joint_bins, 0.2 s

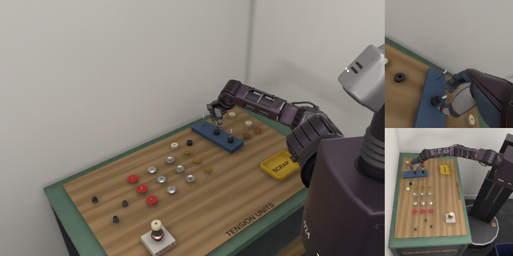R joints -44 50 61 83 37 -67 42, 172 -699 87, 0 0 -100, 20 -98 0, 30, tips 13 18 104, 20 61 105, 6 61 105, -8 35 51, -18 33 47. Torso joints 730. Base. Camera 377 370 837, -8 -81 -58, -99 12 -2

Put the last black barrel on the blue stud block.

126 135 135 133 135 120 123 97 127 129 128 128 128 128 128 128 128 128 126 130 128 128 129 128 128 128 128
